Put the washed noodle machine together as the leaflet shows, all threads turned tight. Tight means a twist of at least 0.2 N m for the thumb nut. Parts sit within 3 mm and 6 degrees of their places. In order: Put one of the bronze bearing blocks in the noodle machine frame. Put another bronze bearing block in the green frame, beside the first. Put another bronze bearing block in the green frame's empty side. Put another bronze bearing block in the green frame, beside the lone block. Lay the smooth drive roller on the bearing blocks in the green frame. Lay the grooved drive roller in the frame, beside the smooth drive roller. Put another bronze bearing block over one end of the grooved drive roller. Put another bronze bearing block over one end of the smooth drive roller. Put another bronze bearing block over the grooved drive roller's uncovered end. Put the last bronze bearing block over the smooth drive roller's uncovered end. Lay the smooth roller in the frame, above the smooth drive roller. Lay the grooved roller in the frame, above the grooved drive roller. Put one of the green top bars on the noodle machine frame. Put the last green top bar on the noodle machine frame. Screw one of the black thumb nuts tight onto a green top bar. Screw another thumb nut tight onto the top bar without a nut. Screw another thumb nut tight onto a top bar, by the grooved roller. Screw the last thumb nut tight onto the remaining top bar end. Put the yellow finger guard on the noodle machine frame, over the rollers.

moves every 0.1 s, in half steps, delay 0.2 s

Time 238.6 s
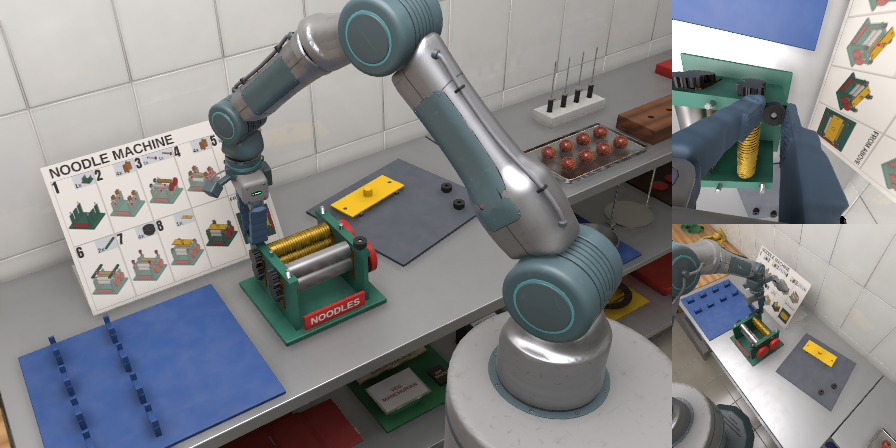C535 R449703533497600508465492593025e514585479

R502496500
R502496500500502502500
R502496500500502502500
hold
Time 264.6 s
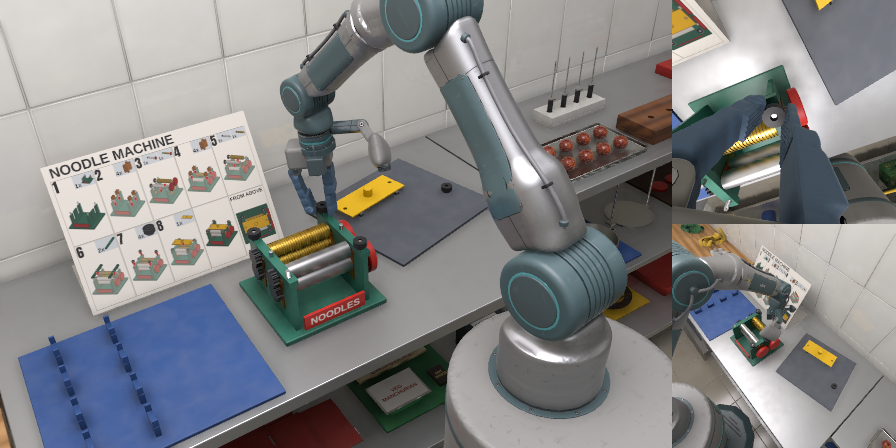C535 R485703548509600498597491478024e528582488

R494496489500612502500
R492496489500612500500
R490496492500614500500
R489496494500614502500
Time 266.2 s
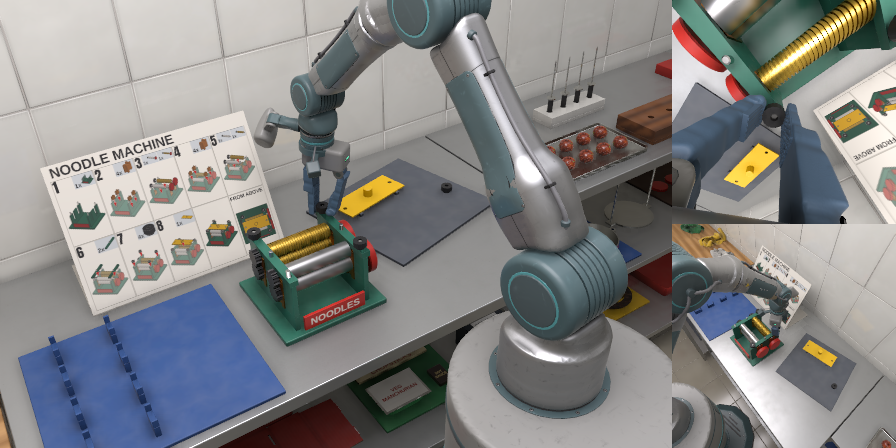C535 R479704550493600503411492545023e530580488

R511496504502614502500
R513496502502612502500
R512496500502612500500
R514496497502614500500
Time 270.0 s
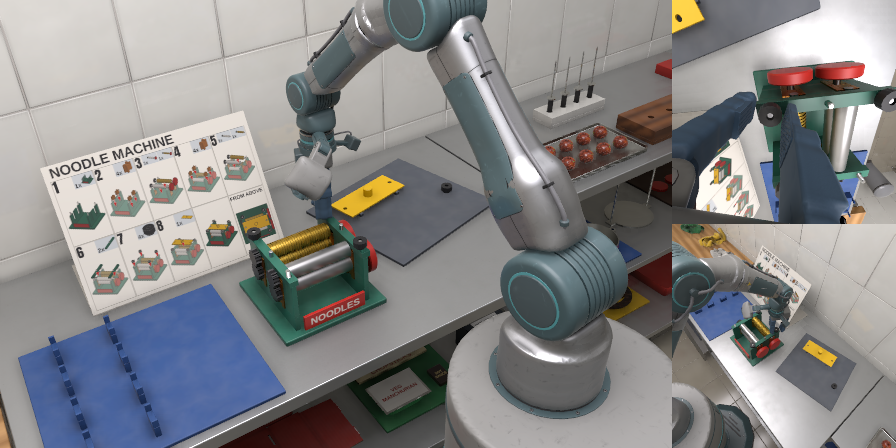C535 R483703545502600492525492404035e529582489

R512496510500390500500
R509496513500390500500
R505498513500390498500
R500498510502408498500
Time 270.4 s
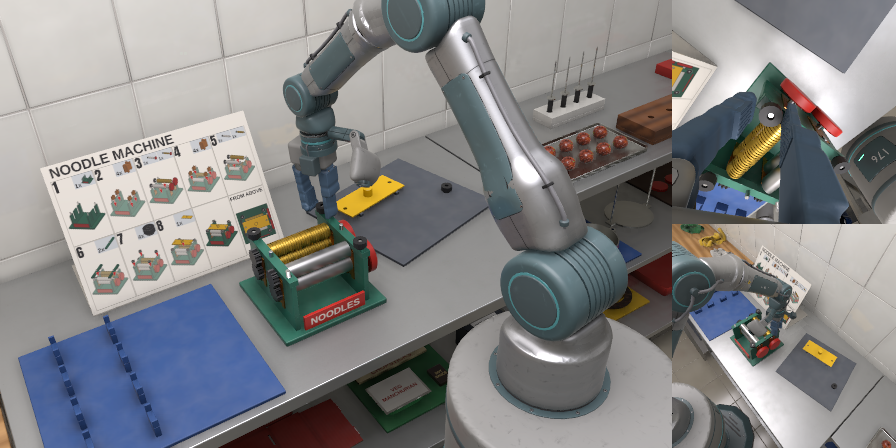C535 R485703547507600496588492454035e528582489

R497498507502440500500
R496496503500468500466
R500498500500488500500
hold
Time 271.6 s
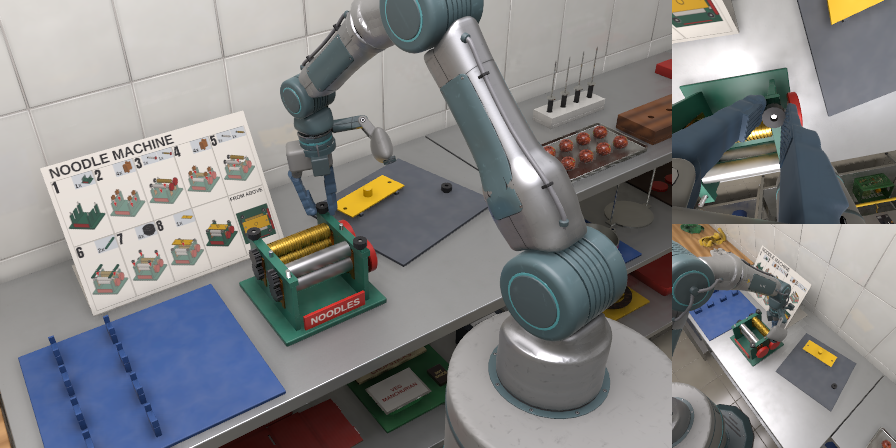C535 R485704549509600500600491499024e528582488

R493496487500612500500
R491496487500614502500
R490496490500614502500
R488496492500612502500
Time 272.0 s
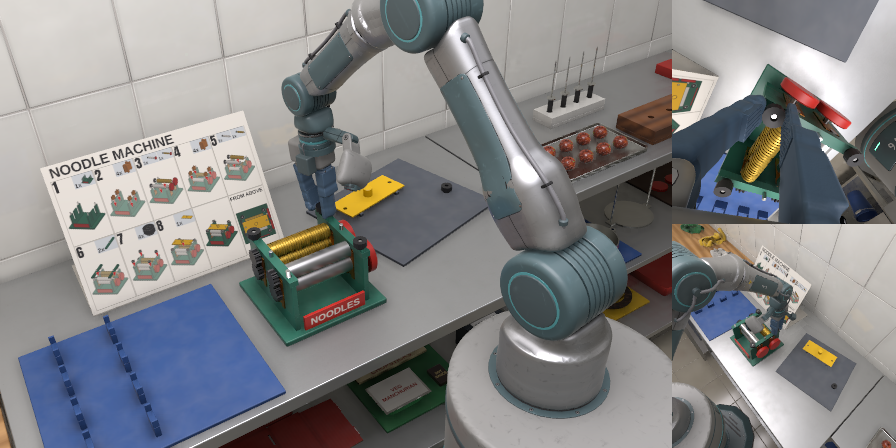C535 R484704546506600494566491425024e528582489

R487496496498612502500
R487496498498612502500
R488496500500612502500
R489496504500614502500
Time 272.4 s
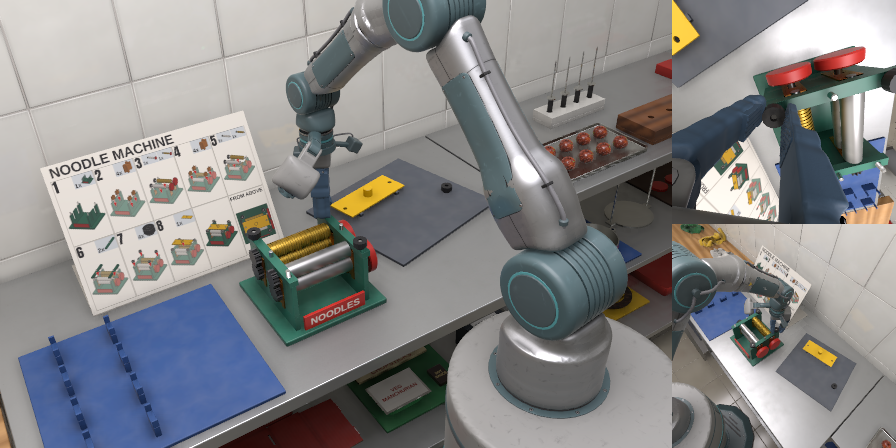C535 R481704546499600492487492401023e529582489

R491496506500614502500
R493496507500612502500
R496496509500612502500
R498496511500614502500
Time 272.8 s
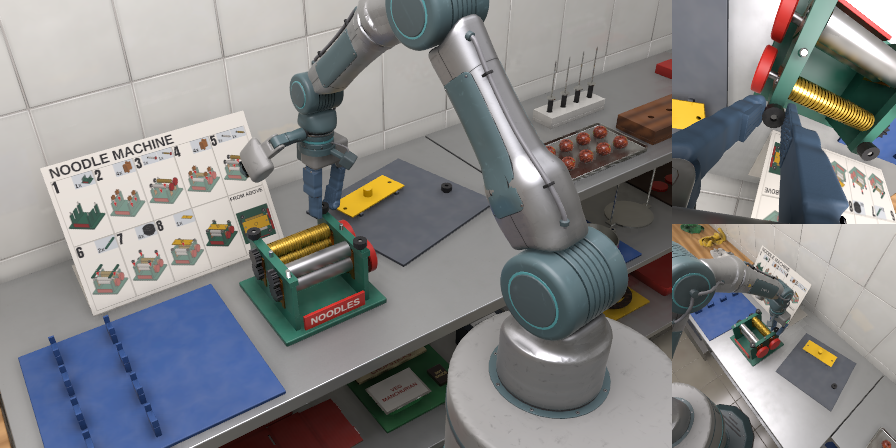C535 R479704547494600495417492445023e529581489

R500496510502614502500
R504496509502612502500
R506496509502612502500
R508496509502614502500
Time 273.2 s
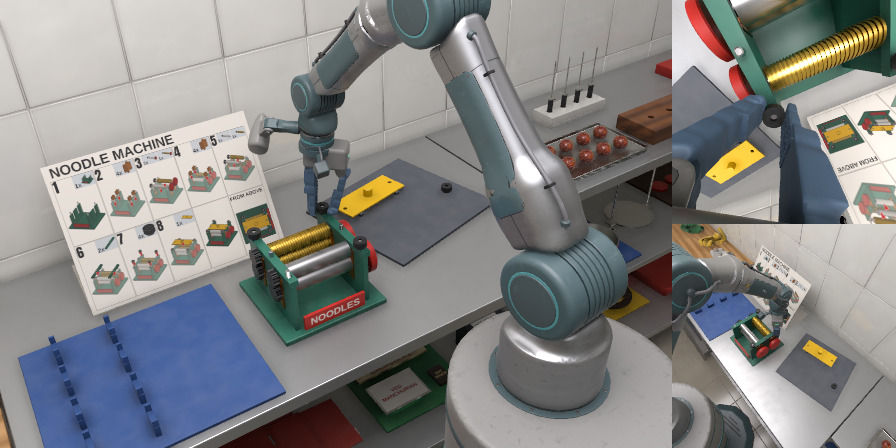C535 R479704550492600502404492526023e530581488

R511496506502614502500
R513496504502612502500
R513496502502612502500
R514496499502614500500
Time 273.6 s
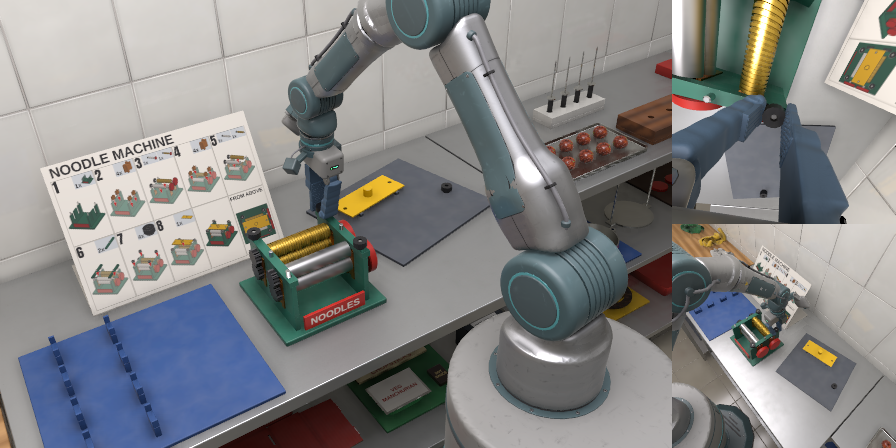C535 R480704551496600507447492584023e529580487

R513496495502614500500
R511496496502588500500
R505496497502542500500
hold
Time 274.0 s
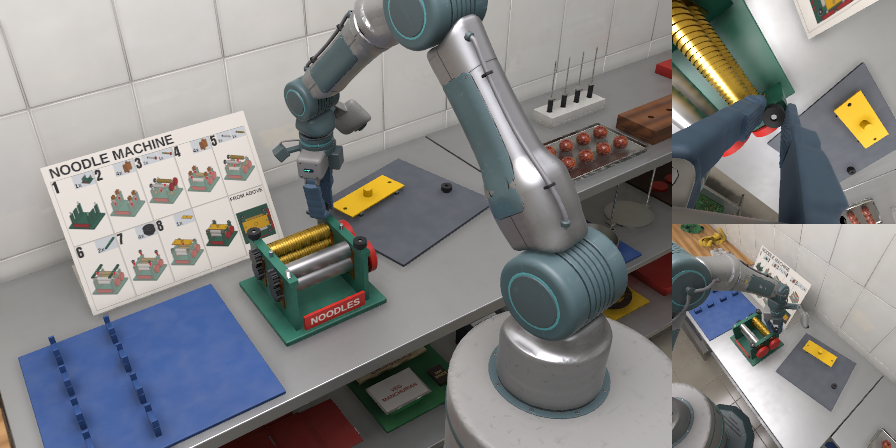C535 R483704552503600508538492592023e528581487

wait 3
R502494500
hold
hold
R502494500502500500511
hold
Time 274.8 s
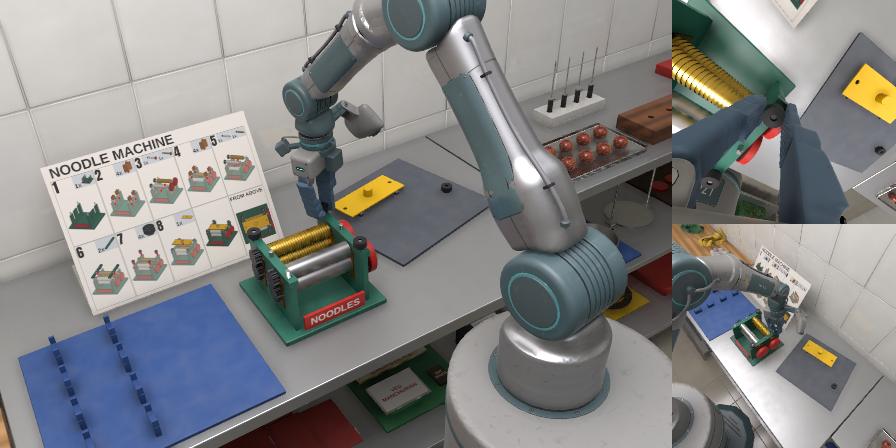C535 R483704551505600507554491584023e528581487

hold
hold
R498498500500476500500
R495498505500430500500
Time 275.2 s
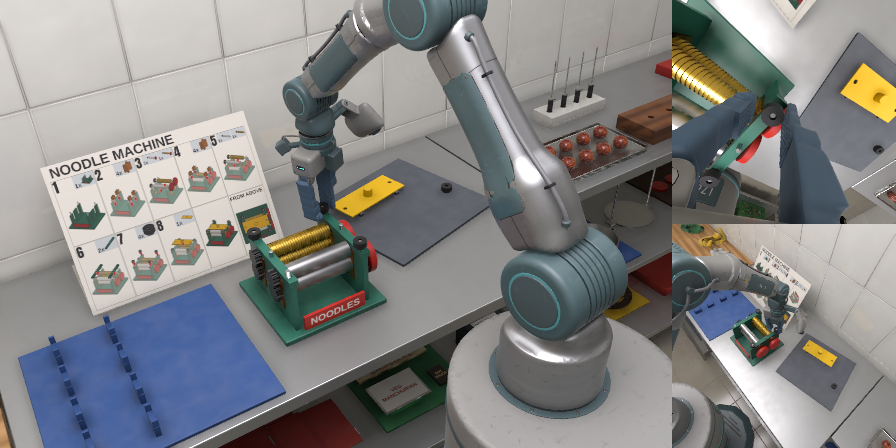C535 R484703552505600508554491584035e528581487

R491498506500398500500
R488498502500390500500
R485498497500390500500
R486496493500388500500
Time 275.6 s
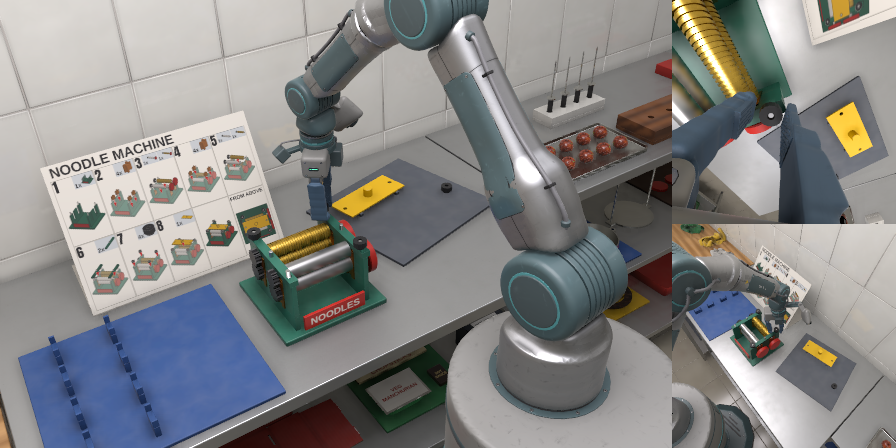C535 R482703553501600509513491599035e529581487

R488496490500388500500
R489498488500388500500
R491498485500388500500
R495498483500388502500
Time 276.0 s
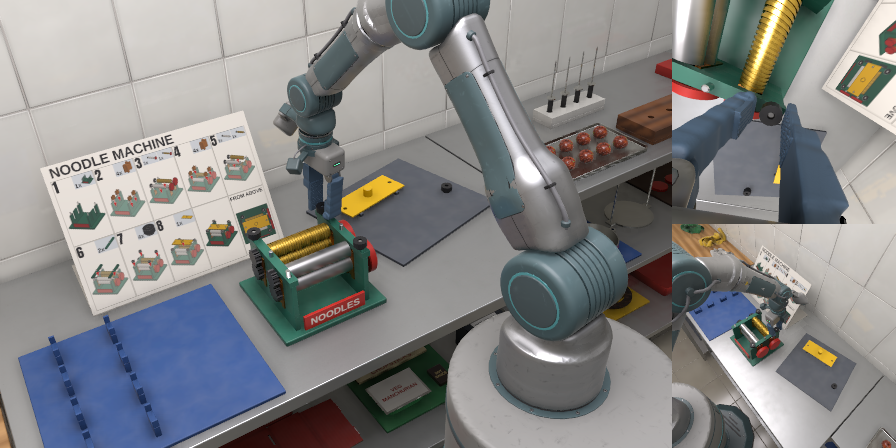C535 R479703552495600507435492576035e529580487

R498498482498388502500
R502498481498388500500
R503498483500388500500
R507496484500390500500
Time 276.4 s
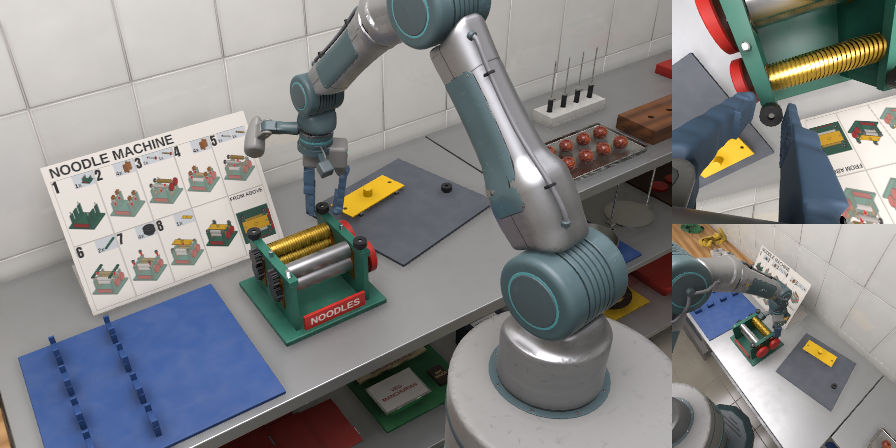C535 R478703548491600500401491492035e530581488

R511496486500390498500
R514498487500388498500
R515498491498388500500
R515498493498388500500
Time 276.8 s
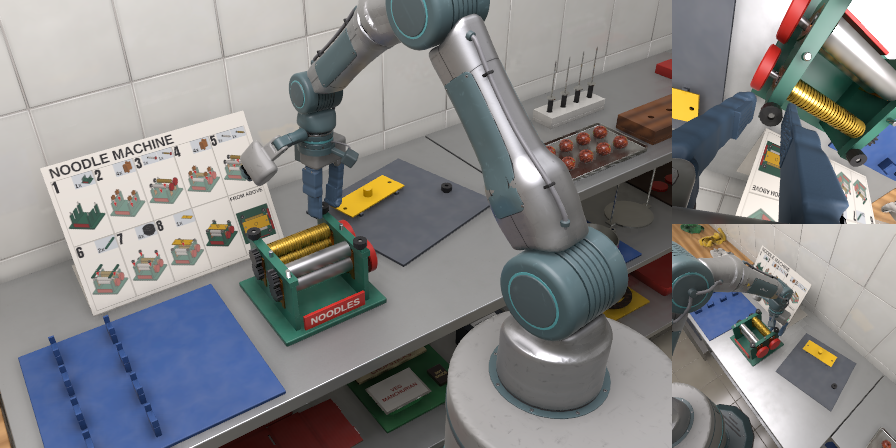C535 R479703546495600494439492421035e529581488

R516498497500388498500
R516498499500390498500
R517498503500390498500
R516498507500388500500
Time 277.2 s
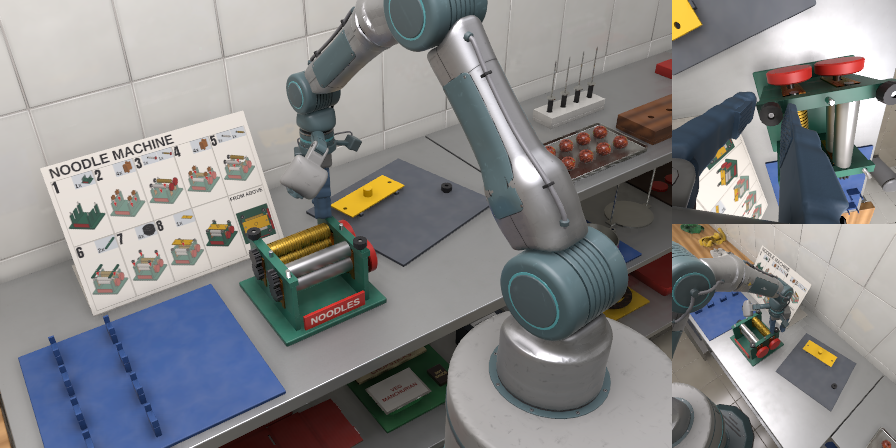C535 R482703545501600492519492402035e529582489

R510498508500406500500
R503498505502438498500
R501498504502468498466
hold
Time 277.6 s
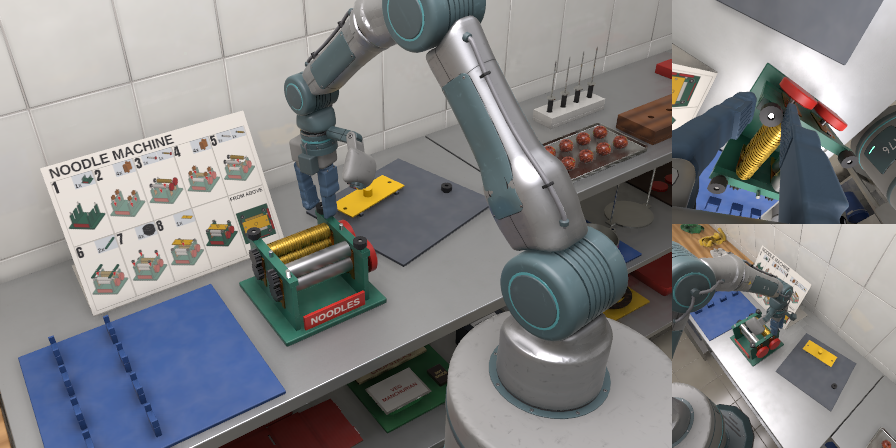C535 R485703546506600494577492436035e528582489

R502496500
R502496498500500500500
hold
hold
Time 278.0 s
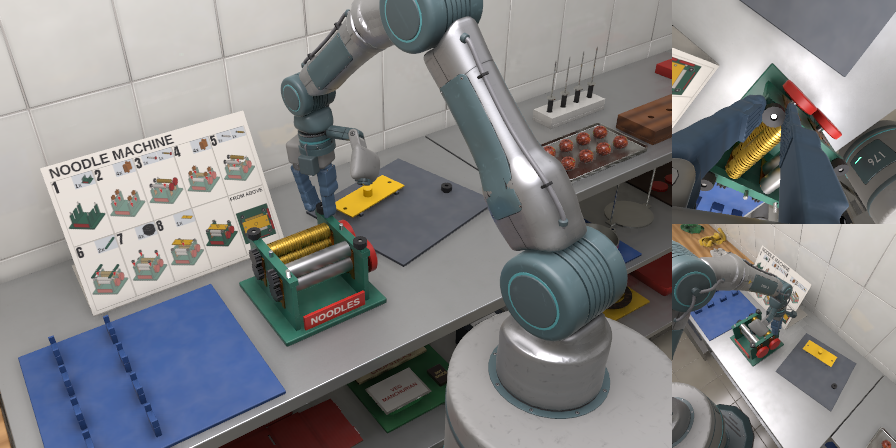C535 R484703547508600496585491448024e528582489

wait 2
R499496494500546500500
R494496491500590502500
R492496489500608502500
R490496492500608500500
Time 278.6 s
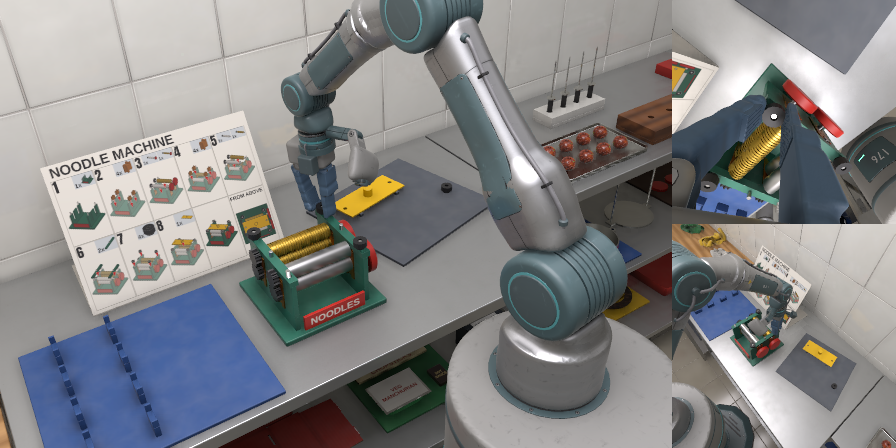C535 R484704547507600495578491438023e528582489

R489496494500606500500
R489496496500606502500
R488496500500608502500
R488496502500608502500
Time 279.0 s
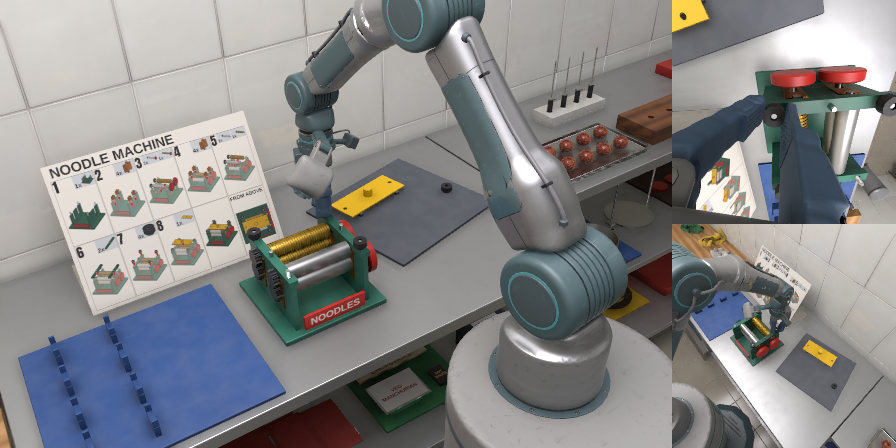C535 R482704546502600492509492401023e528582489

R491496504500606502500
R491496506500606502500
R493496507500608502500
R494496509500608502500
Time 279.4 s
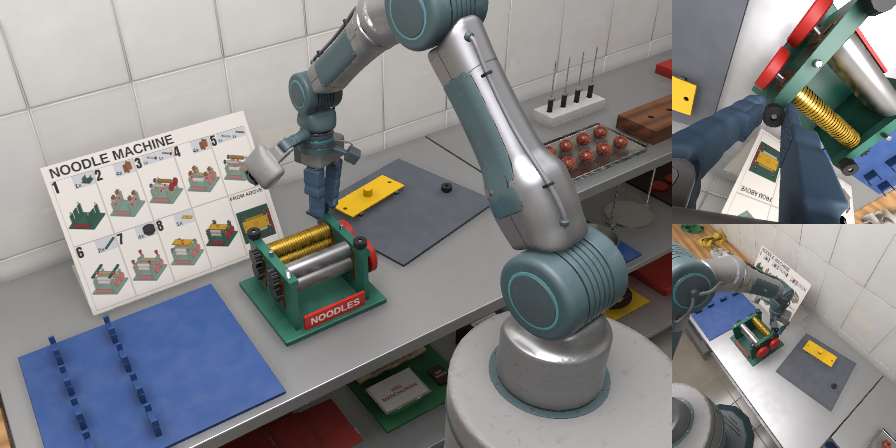C535 R480704546495600494434492425023e529582489

R498496511502606502500
R500496510502606502500
R502496512502608502500
R504494511502608502500
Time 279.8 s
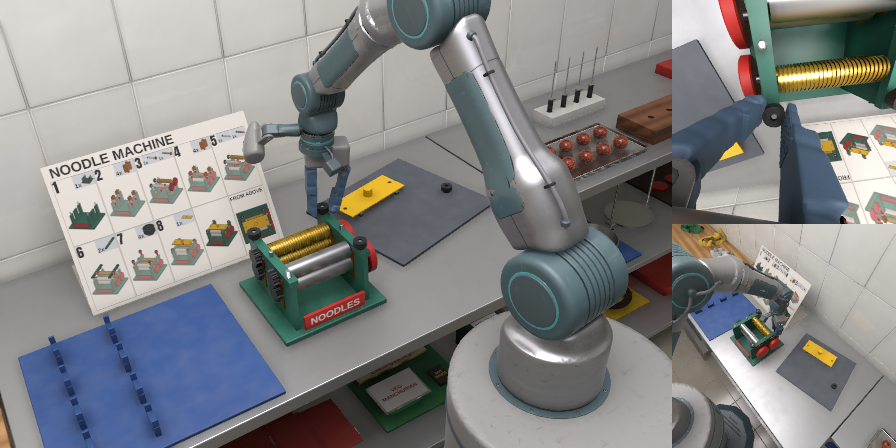C535 R479704549492600499400492495023e530581488

R506494509502608502500
R508494509502604502500
R509494506502592502500
R509494504502582502500
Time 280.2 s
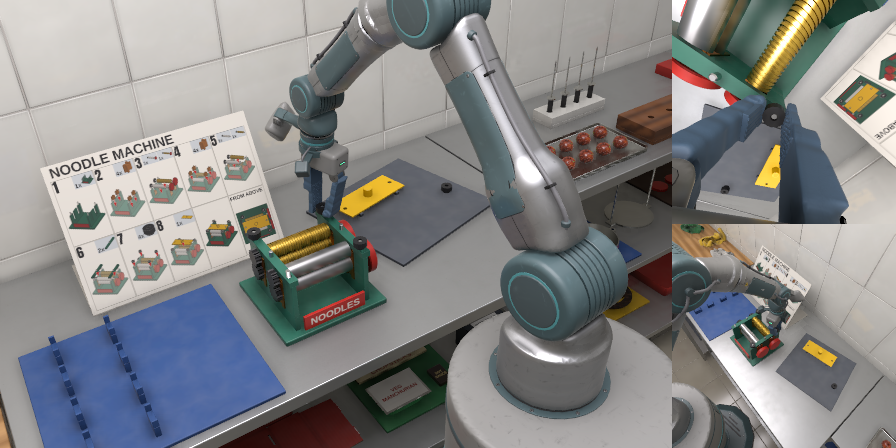C535 R479704551494600505422492561023e530580487

R509496502500578500500
R508496500500572500500
R506496499502546500500
R504496499502518500500
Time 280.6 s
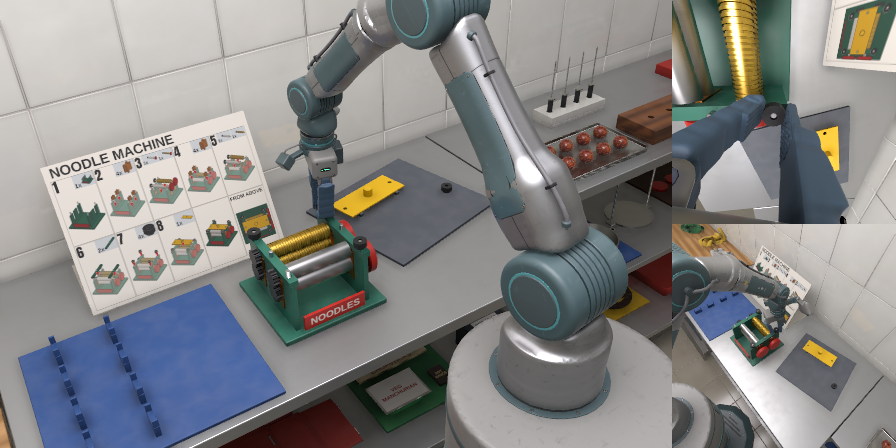C535 R481703552498600509476491597024e529580487

hold
hold
R502498500500502502510
R502498500500502502509
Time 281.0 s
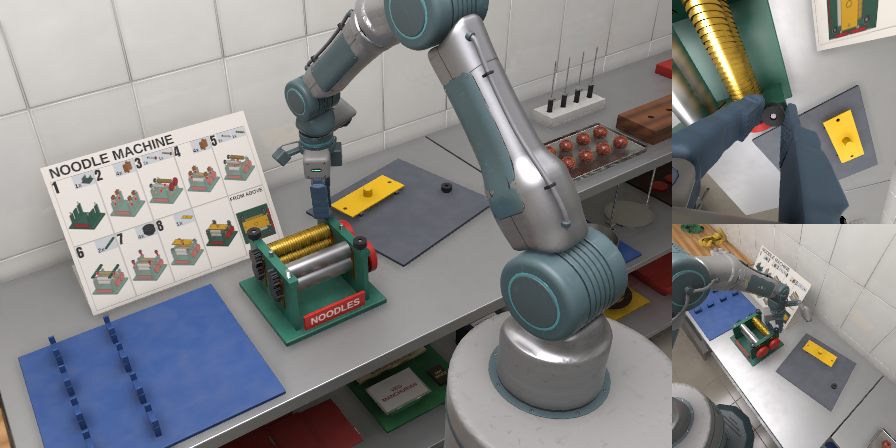C535 R482703552501600509503491600025e529580487

hold
hold
hold
hold
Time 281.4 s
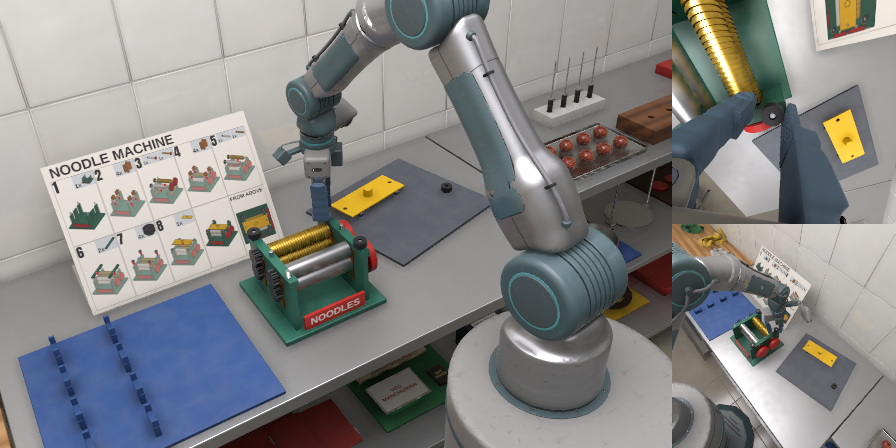C535 R482703552500600509503491600034e529580487

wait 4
R499498496
hold
hold
R502484498
R502470502500498500503
R512468508500490498500
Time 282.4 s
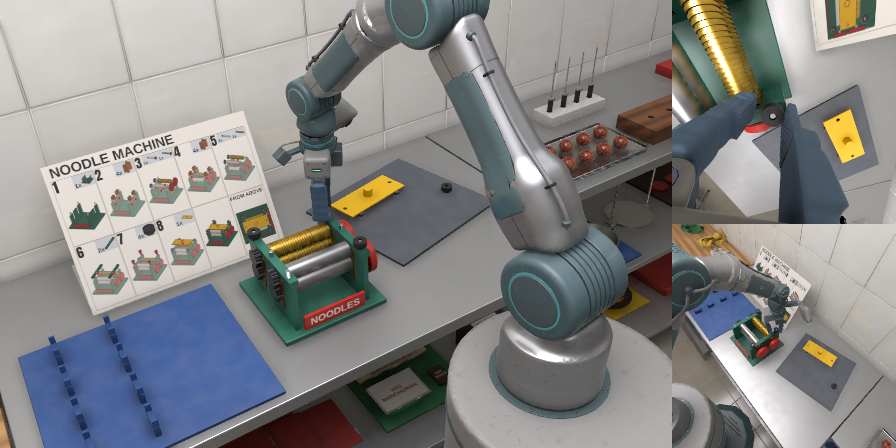C535 R482703552500600509503491600034e529580487

R526482519500478498500
R551498541499454496500
R575508559497430495500
R589518570496410493500
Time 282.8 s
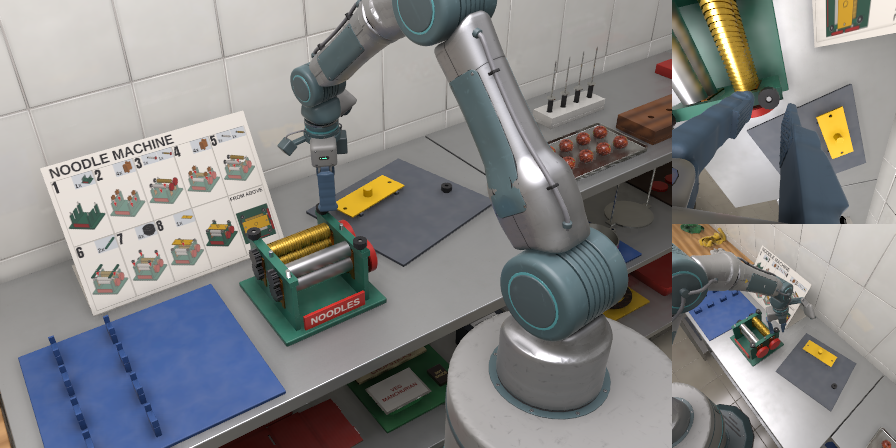C535 R484699554500600509495492600037e531579486

R594526573496398493500
R592528572499392494500
R589530568499390494500
R587530566499390494500
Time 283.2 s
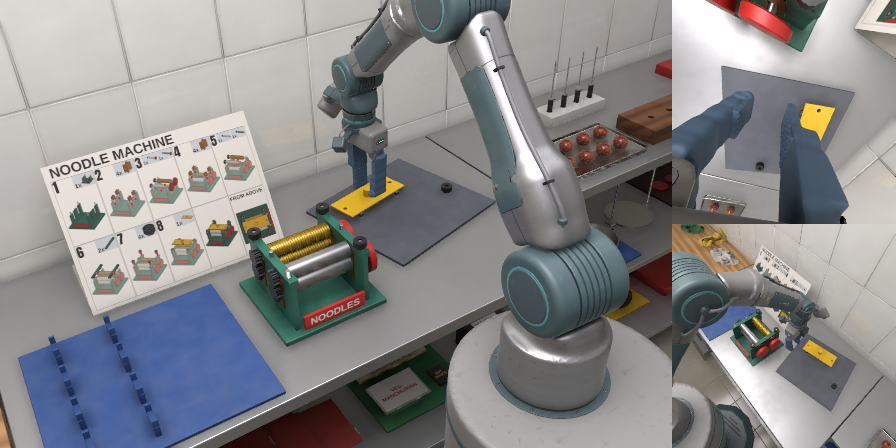C535 R505704571500600505429496571037e538582496

R587532566497390495500
R587534568497390495500
R587536568497390496500
R587538568499394496500
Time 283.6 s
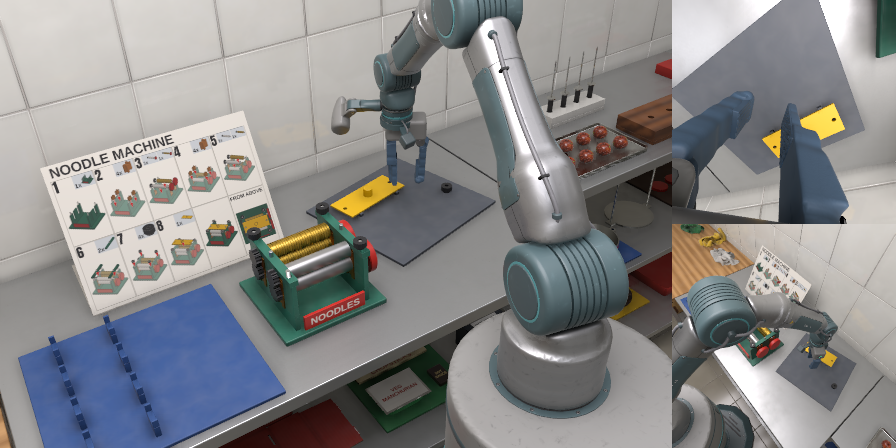C535 R524711586500600503400500496037e545590508

R587540566500402498500
R572538555498422498500
R557532542498444498500
R536526528500466498500
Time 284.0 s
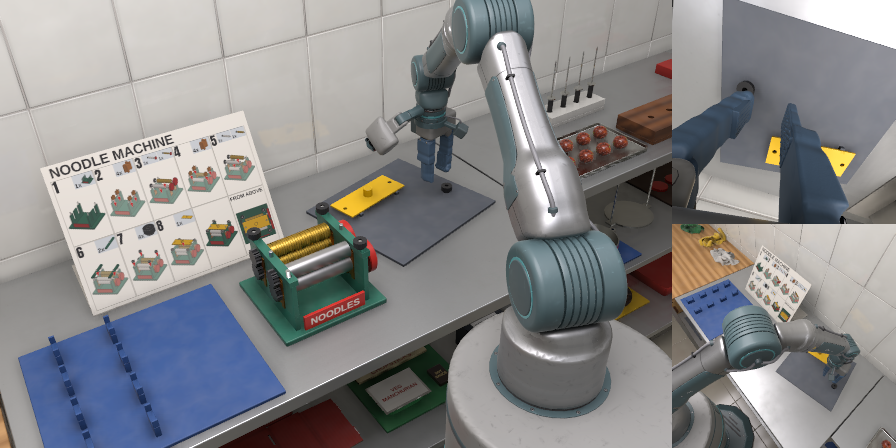C535 R542720602499600501430500428037e554602520

R524520516502484498500
R511510506
hold
R500496498
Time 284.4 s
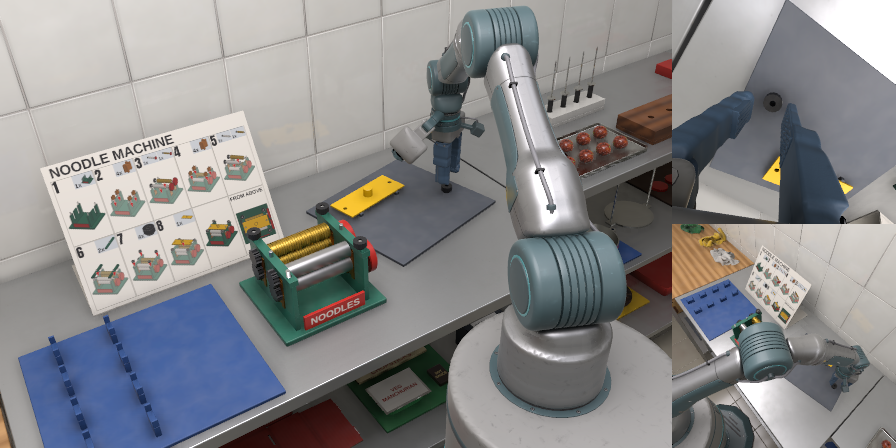C535 R550726607500600500448500415037e558611526

hold
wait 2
R499512496
R499526496500500502500
R499534496
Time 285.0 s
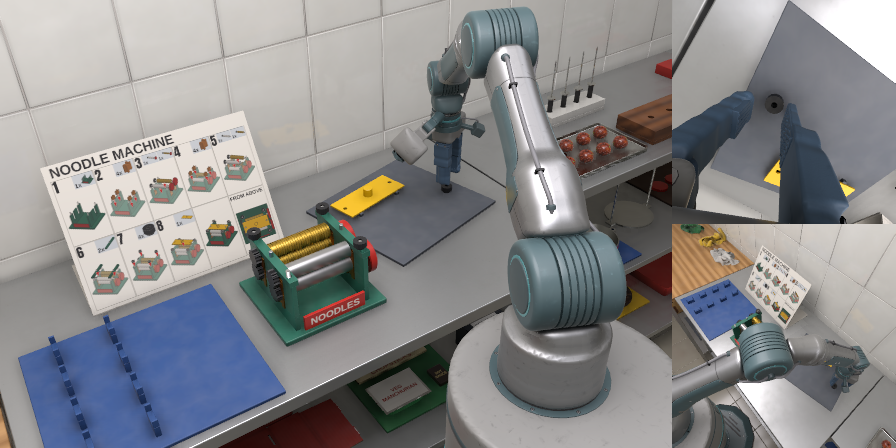C535 R550726608500600500448500415037e558611526

R502528498
R502518498
R502508500
hold
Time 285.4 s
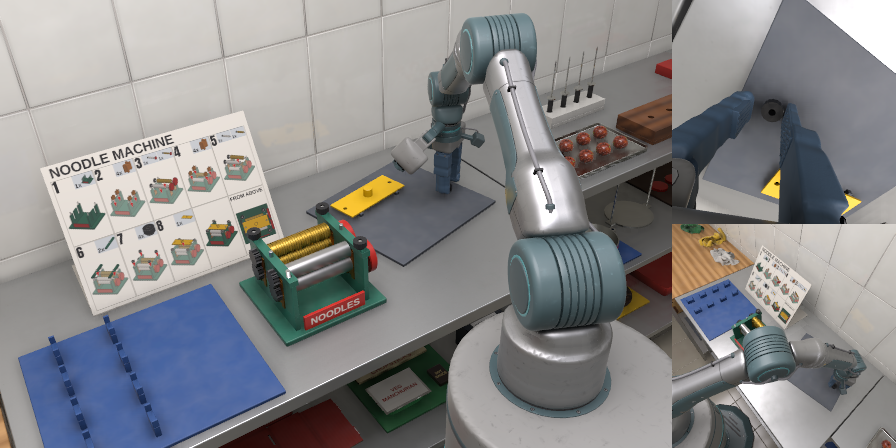C535 R550732608500600500448500415037e558615528

hold
hold
R500498498500500500463
hold
hold
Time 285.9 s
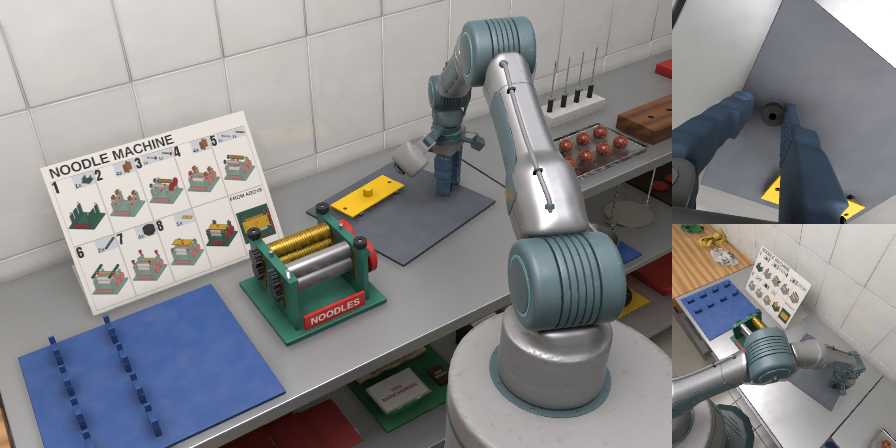C535 R550734608500600500448500415037e559616529

hold
hold
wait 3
R496476491500494500500
R487454478500484500500
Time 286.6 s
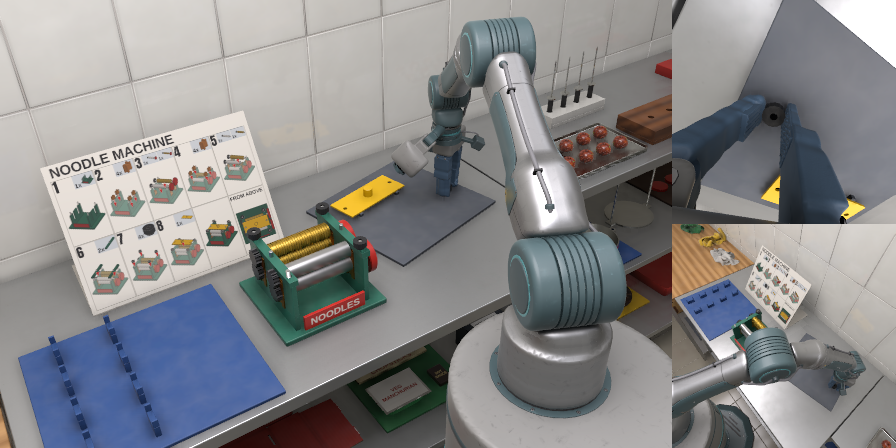C535 R550734608500600500448500415024e559616529

R468438453502468500500
R453438430500454500500
R443442420500444500500
R442450416498440500500
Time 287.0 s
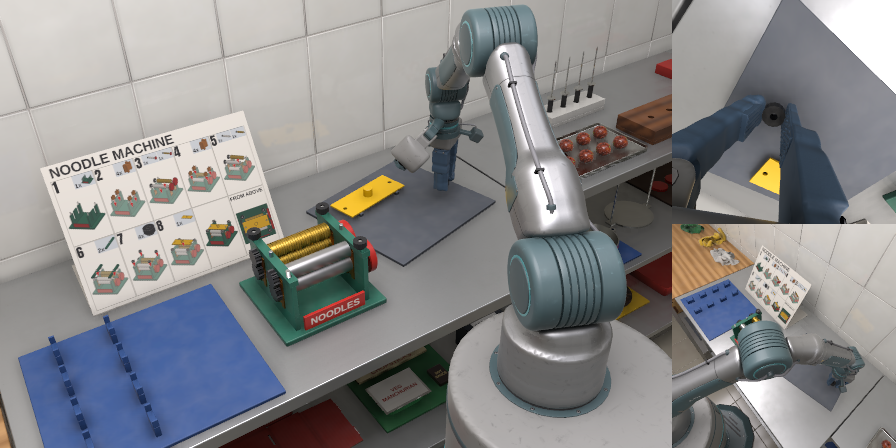C535 R548729605500600500455500411024e557608524

R440454414498436500500
R438456412498434498500
R438458412500432498500
R439462410498430500500
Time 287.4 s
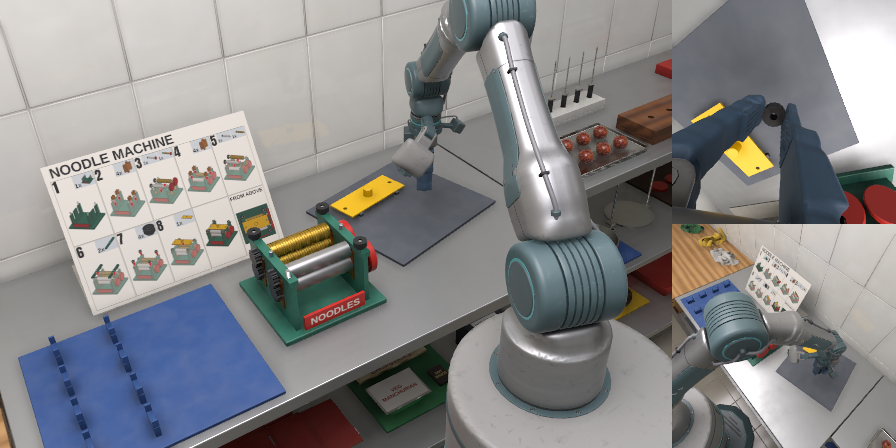C535 R534716586499600501502501400024e551592511

R439462410498426500500
R438464412498426500500
R435464411498426500500
R437466410498426500500
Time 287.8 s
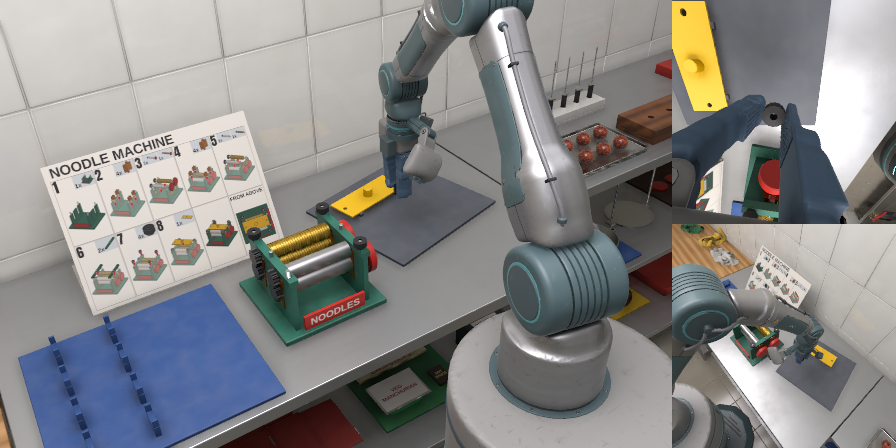C535 R523709570500600501546501411024e546581498

R437468410500426500500
R437470410500426500500
R437472409498428500500
R437472409498430500500
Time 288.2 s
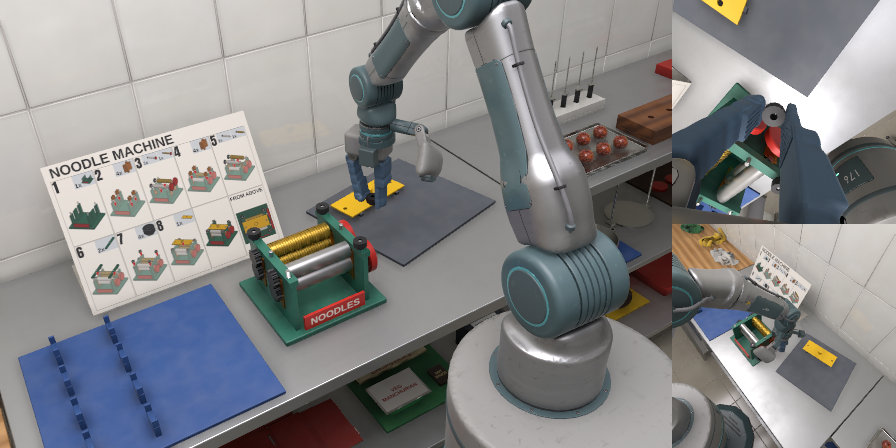C535 R508701548500600501590501456024e543574484

R437474409500430500500
R437476409500432500500
R435480409498436500500
R435484411498438500500
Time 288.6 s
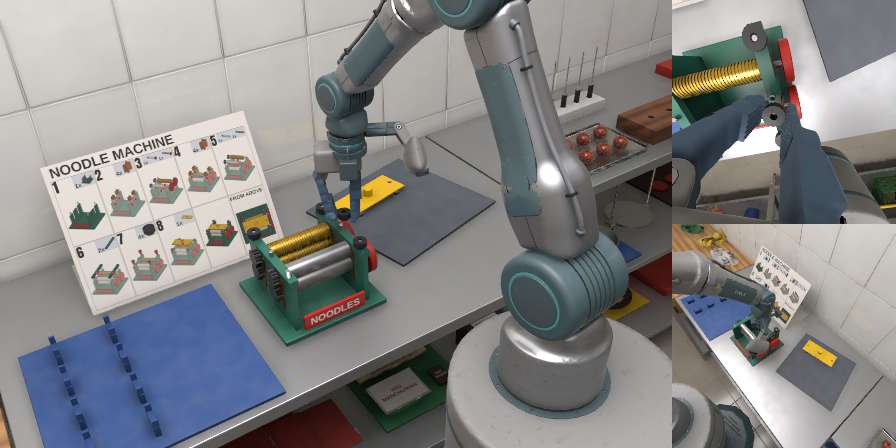C535 R494695529500600501600500509024e540569472

R438490414498444500500
R443496420498452500500
R455504438498464502500
R471510459498478502500
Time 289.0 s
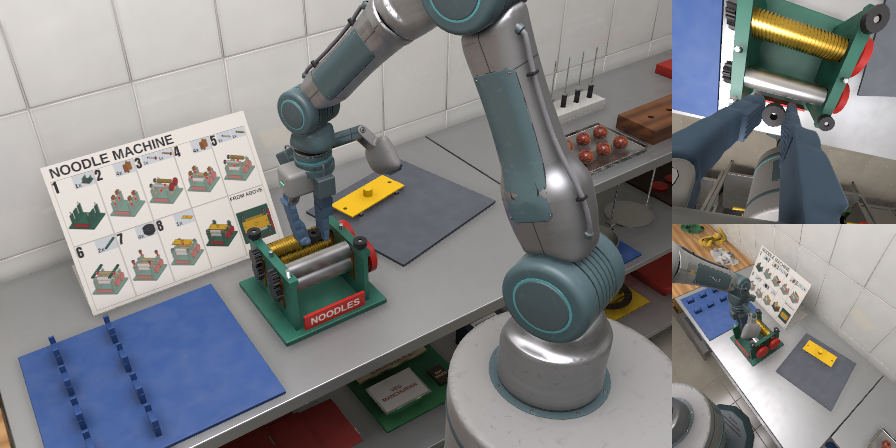C535 R480692510500600501585499553024e537567463

R483516475498488502500
R491518485500494500500
R496512493
hold
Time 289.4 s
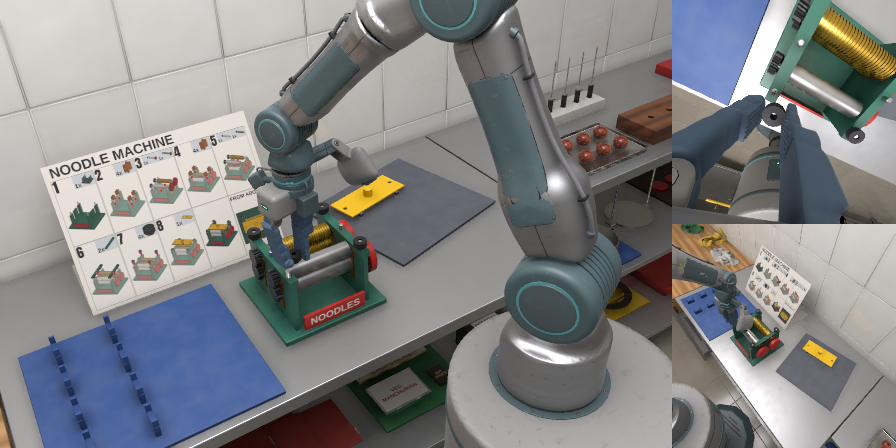C535 R473695500500600500573500569024e534567460

hold
hold
hold
hold
R502498502
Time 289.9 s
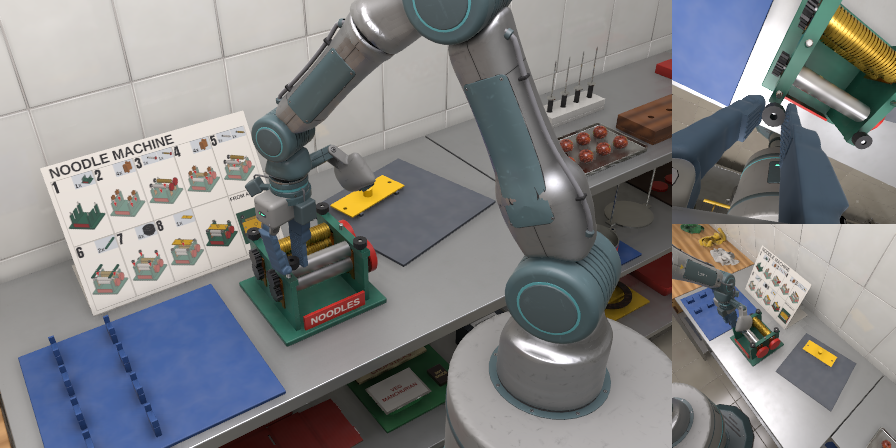C535 R472697499500600501572500569024e532568460

hold
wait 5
R495502507
R488508513498500500500
R488512513
